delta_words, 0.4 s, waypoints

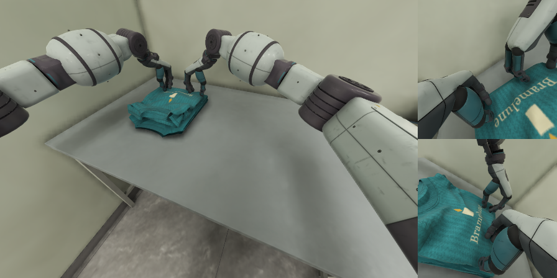R -68 349 691, 0 100 0, -84 1 55, 49, tips 21 23 153, 30 93 155, 5 93 154. L -233 348 739, 0 100 0, -38 0 -93, 14, tips 22 -41 153, 30 -75 155, 6 -75 154. Base. Head 2 46. Camera 1223, 0 72 70, 100 0 0

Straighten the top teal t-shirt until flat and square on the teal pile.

R right 4 down 2 away 9 open 1t500500500i500500500 L right 3 down 2 away 8 open 1t500500501i500500500m500500500 B500500500
